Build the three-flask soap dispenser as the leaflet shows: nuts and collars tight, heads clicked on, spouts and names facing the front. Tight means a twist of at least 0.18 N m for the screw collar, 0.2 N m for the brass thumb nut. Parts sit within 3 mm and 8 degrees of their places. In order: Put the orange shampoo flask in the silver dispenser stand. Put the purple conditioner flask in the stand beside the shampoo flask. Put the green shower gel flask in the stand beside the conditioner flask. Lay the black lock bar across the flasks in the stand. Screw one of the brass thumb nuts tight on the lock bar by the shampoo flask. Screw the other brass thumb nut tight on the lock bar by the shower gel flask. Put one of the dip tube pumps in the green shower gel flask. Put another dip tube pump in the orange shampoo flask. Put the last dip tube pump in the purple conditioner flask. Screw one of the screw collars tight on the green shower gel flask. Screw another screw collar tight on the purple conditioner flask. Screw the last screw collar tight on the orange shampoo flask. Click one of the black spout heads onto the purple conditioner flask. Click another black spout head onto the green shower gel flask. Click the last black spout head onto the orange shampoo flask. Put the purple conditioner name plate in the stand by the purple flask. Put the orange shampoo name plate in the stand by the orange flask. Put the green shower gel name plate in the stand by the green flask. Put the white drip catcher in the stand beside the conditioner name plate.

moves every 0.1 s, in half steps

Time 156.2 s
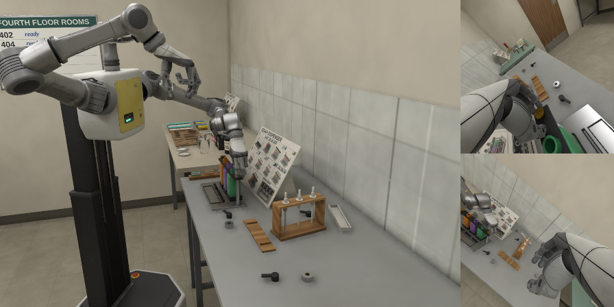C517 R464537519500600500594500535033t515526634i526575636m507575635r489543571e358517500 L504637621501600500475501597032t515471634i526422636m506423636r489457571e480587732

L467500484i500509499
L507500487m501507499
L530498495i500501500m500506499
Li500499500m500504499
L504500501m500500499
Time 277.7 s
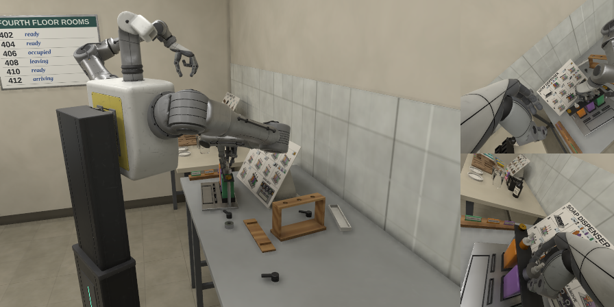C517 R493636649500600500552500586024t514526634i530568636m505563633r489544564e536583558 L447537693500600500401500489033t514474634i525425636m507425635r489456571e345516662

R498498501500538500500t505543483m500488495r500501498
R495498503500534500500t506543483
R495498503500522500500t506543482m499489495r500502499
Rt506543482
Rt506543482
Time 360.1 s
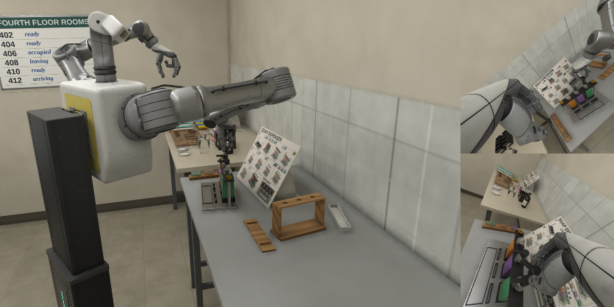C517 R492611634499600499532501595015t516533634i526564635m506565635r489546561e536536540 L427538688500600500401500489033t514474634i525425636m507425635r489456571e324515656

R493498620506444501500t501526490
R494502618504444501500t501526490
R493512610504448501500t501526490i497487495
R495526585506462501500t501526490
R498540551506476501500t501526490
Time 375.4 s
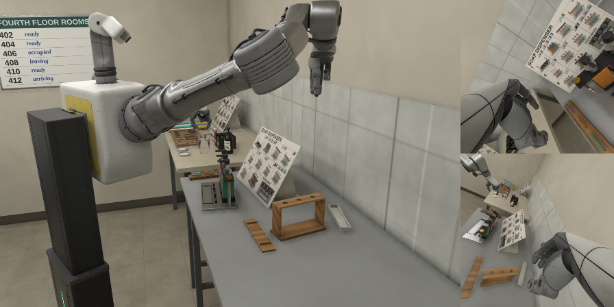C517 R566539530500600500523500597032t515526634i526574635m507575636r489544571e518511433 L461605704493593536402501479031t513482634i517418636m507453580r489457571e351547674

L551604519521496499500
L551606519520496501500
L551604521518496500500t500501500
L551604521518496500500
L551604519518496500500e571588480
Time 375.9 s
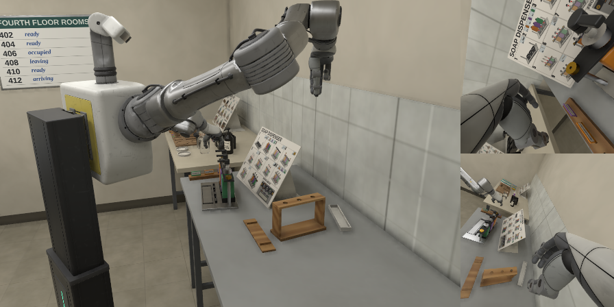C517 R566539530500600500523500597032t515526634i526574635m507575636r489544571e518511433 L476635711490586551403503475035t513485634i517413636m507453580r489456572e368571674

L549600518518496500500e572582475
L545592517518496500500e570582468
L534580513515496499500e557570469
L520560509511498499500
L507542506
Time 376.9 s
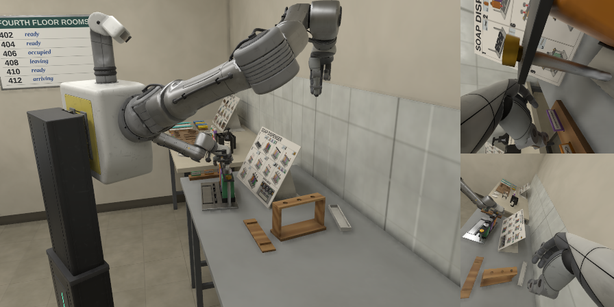C517 R566539530500600500523500597032t515526634i526574635m507575636r489544571e518511433 L486659715488579560404506473035t513485634i517413636m507453580r489456572e384592666

hold
hold
L496498501
L495498503
hold
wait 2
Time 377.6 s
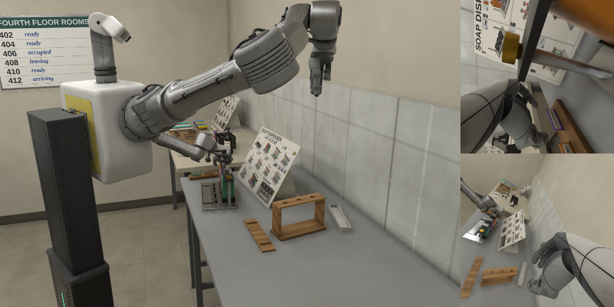C517 R566539530500600500523500597032t515526634i526574635m507575636r489544571e518511433 L485659715488579560404506473035t513485634i517413636m507453580r489456572e384592666

L496520499
L497540497
L499542498
L498528500
L496516499
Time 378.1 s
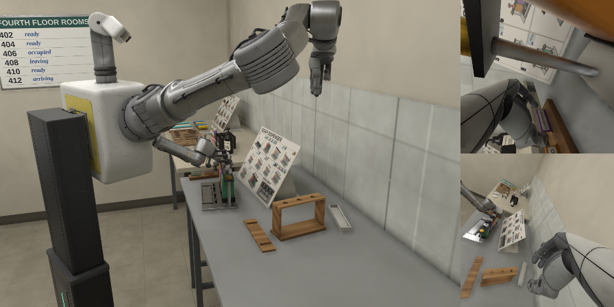C517 R566539530500600500523500597032t515526634i526574635m507575636r489544571e518511433 L485667715488579560404506473035t513485634i517413636m507453580r489456572e386597663

L496504499
hold
hold
Lt500499500i500502500
Lt501496500i500505500
hold
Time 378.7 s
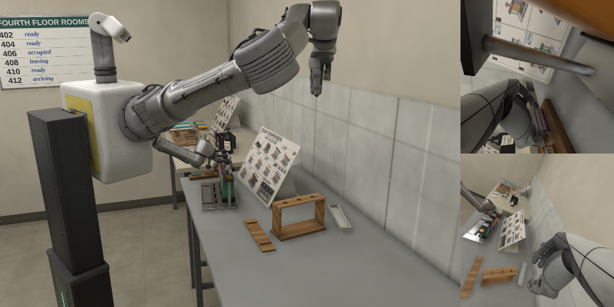C517 R566539530500600500523500597032t515526634i526574635m507575636r489544571e518511433 L485667715488579560404506473032t513483634i517416636m507453580r489456572e386597662

Li500505500
Lt501497500i500505500
Lr500500499
Lt501490498i501510498m500500497r500500497
Lt501484497i501516497
Lt501483497m500500496r500500497
Lt501481497i501518497m500500497r500500497
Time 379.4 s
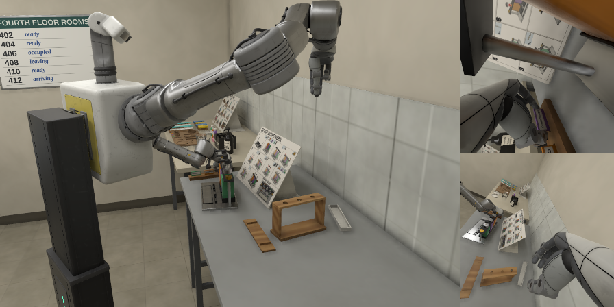C517 R566539530500600500523500597032t515526634i526574635m507575636r489544571e518511433 L485667715488579560404506473028t513481634i516420635m507452576r489456568e386597662

Lt501482497m500500497r500500497
Lt501482496i502518496m500500497r500500497
Lt501482497m500500497r500500497
L498494500t501482497m500500497r500499497
L498476500t501482497m500500497r500499497
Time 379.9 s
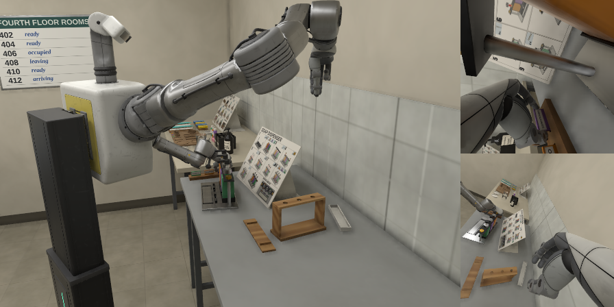C517 R566539530500600500523500597032t515526634i526574635m507575636r489544571e518511433 L485667715488579560404506473028t513481634i516421635m507452572r489456563e386597663

L494454501500502502500t501482497m500500497e495466519
L479440503493512513500t501481497m500500497r500499498
L467436500484526525500t501481497m500499498
L461434490478540532500t501481497m500499498r500499499
L461432476474550531500t500481497r500499499
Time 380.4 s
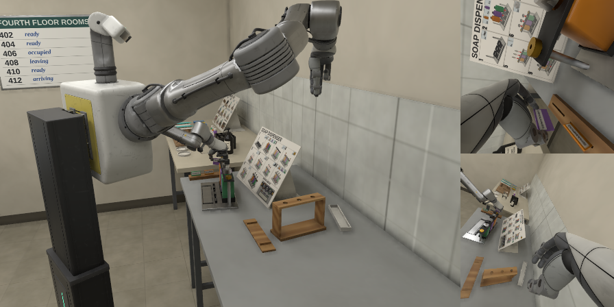C517 R566539530500600500523500597032t515526634i526574635m507575636r489544571e518511432 L479651714487583555401487496029t513481634i516421635m507451568r489454561e380578672

L466428461474558522500t500481496
L474426446478562515500t500481496
L481424436480564507500t500481496
L485422428481566502500t500482497
L489420419485566494500t500482497
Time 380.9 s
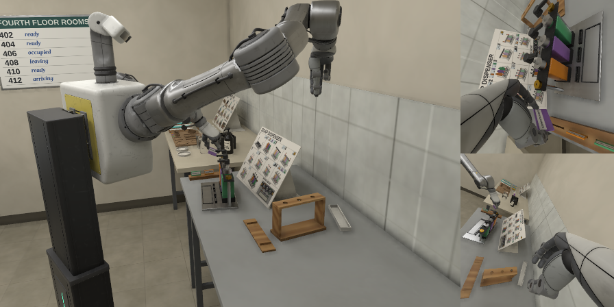C517 R566539530500600500523500597032t515526634i526574635m507575636r489544571e518511433 L475634700505590544414481548029t513481634i516420635m507451567r489454560e373547677

L491418413488566489500t500482497
L489418411489564485500t500481496
L487418410490562483500t500481496
L485420410491558479500t500481497
L485422410492554475500t500482497e468500496
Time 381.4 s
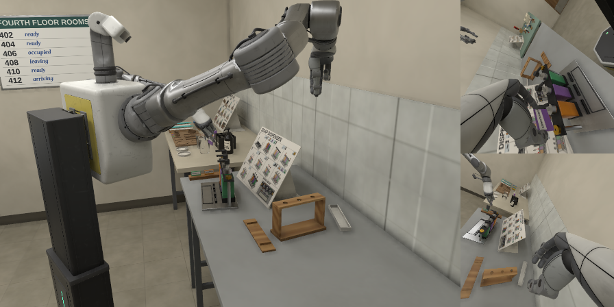C517 R565539530499600500523500597032t515526634i526574635m507575636r489544571e518511433 L473611673543587523457497590029t513481634i516421635m507451567r489454560e362539675

L483424409494552474500t500482497e474498496
Re501494504 L484438414494550474500t500481496e480508497
L487502437495538480500t500481496e497534503
Re503494505 L492570465495522488500t500481496e513554505
L498610485497510495500t499482497e521566507
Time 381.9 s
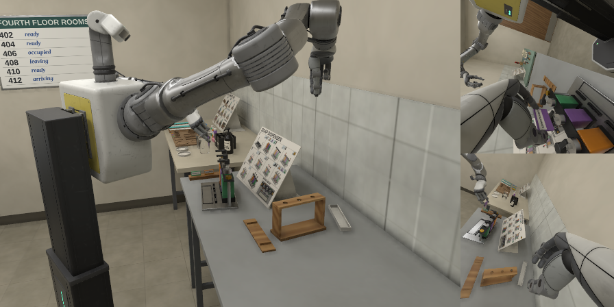C517 R565539530500600500523500597032t515526634i526574635m507575636r489544571e518510433 L471612656562579503488505599029t513481634i516421635m507451567r489454560e357543675

L501620496t499482497e524570504
L498618500t499482497e520568501
L496618499t499481496e525572498
L494616499t499481496e522570495
L497612497t499481496e525574492
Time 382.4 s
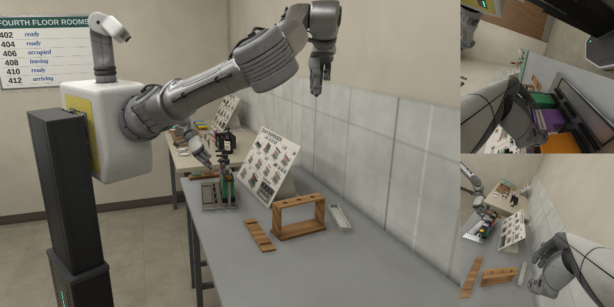C517 R565539530500600500523500597032t515526634i526574635m507575636r489544571e518510433 L472643656562579503489505599029t513481634i516421635m507451567r489454560e363562675

L502598490t499482497e529566491
L509578482t499482497e529554491
L514552468t499482497e528532495
L516532461t499481496
L515516465t499481496
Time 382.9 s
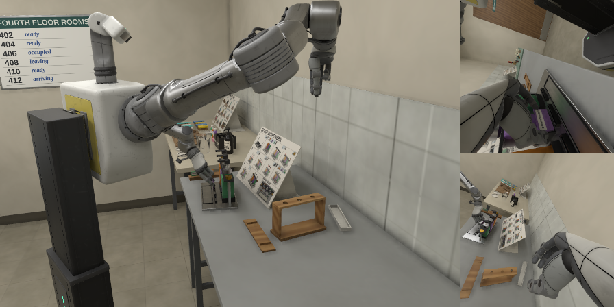C517 R566539530500600500523500597032t515526634i526574635m507575636r489544571e518511433 L475659650562579503489505599029t513481634i516421635m507451567r489454560e369574673

L510510476t499481496
Lt498482497i503517497
Lt498482497
Lt498482497
L498498500t498481496
Lt498481496i501517496
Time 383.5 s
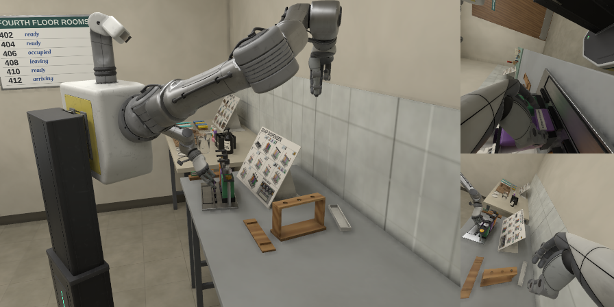C517 R566539530500600500523500597032t515526634i526574635m507575636r489544571e518511433 L477661647562579503489505599029t513481634i517420636m507451567r489454560e371575673

L494502499499500496500t498481496
L492506498498498493500t498482496
L494506499t498482496
L496504499t498482496
L498506500t498481497
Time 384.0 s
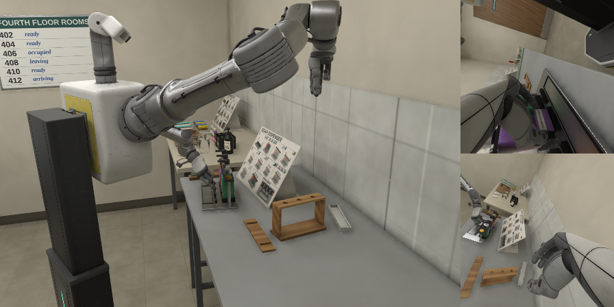C517 R565539530500600500523500597032t515526634i526574635m507575636r489544571e518511433 L476662647564577503488506599029t513481634i517421635m507451567r489454560e369577672

L498506500t498481497
Lt498481497
L498498500t498481497
Lt498481496
Lt498481496
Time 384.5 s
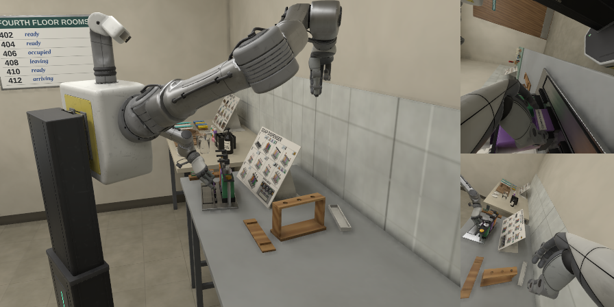C517 R566539530500600500523500597032t515526634i526574635m507575636r489544571e518511433 L476663647564577503488506599029t513481634i517421635m507451567r489454560e369578672

Lt498481496
Lt498482497
Lt498482497
Lt498482497
L496496499t498481496
L496492499t498481496
L498492500t498481496
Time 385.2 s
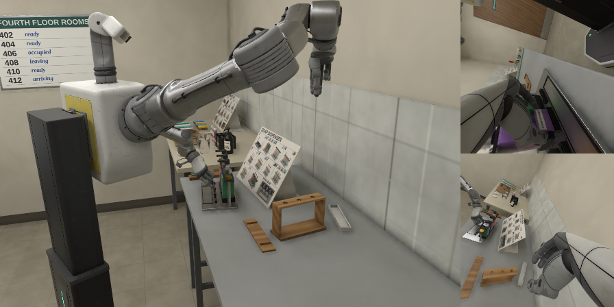C517 R566539530500600500523500597032t515526634i526574635m507575636r489544571e518511433 L476662647564577503488506599029t513481634i517421635m507451567r489454560e369578672

L498492500t498482496
Lt498482497
Lt498482497
Lt498481496
Lt498481496
Lt498481496
L499500498t498482497
L500500498500498500500t498482497
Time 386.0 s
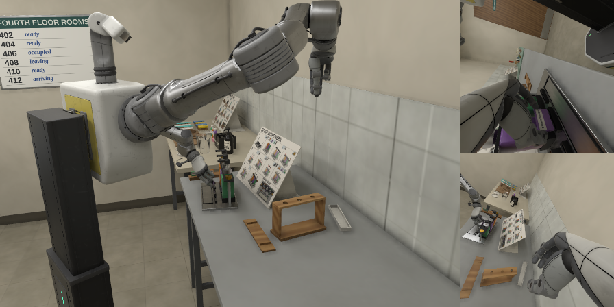C517 R566539530500600500523500597032t515526634i526574635m507575636r489544571e518511433 L476662647564577503488506599029t513481634i517421635m507451567r489454560e369577672

L499502498t498482497
L499504498t498481496
L498506500t498481496
L498506500t498481496
Lt498481497
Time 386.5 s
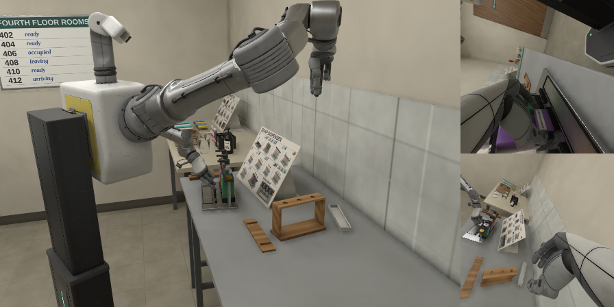C517 R566539530500600500523500597032t515526634i526574635m507575636r489544571e518511433 L476663647564577503487506599029t513481634i517421635m507451567r489454560e369578672

Lt498482497
L498496500t498482497
Lt498481496
Lt498481496
Lt498481496
Lt498481496
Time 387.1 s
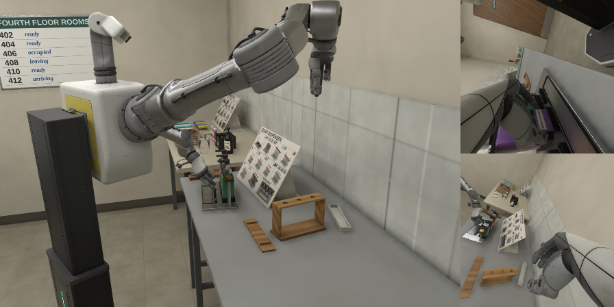C517 R566539530500600500523500597032t515526634i526574635m507575636r489544571e518511433 L476663647564577503487506599029t513481634i517421635m507451567r489454560e369578672

Lt498482497
L498496500t498482497
L498494500t498482497
L498492500t498481496
L498492500t498481496
L498494500t498481496
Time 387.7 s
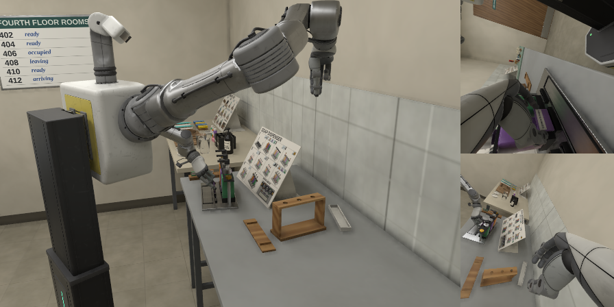C517 R566539530500600500523500597032t515526634i526574635m507575636r489544571e518511433 L476662647564577503487506599029t513481634i517421635m507451567r489454560e369577672

Lt498482496
Lt498482497
Lt498482497
Lt498481497
Lt498481496
L496498501t498481496
L496500501t498481496
L498502500t498482497
